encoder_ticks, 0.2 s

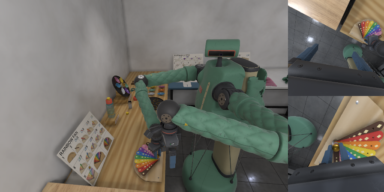R joints 91 -5 -103 95 -90 76 158, 568 330 57, 0 0 -100, 85 52 0, 22. L joints 9 99 9 113 105 -103 25, 556 616 382, 0 0 -100, 0 -100 0, 110. Torso joints 611. Base. Camera 668 1115 934, -5 -88 -47, -99 9 -7
3088,1995,876,3132,1023,2917,3850,22,2154,3171,2152,3332,3243,873,2327,110,611,0,0,2048

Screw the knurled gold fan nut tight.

3090,1995,875,3134,1019,2916,3867,13,2155,3171,2151,3332,3243,873,2327,110,611,0,0,2048
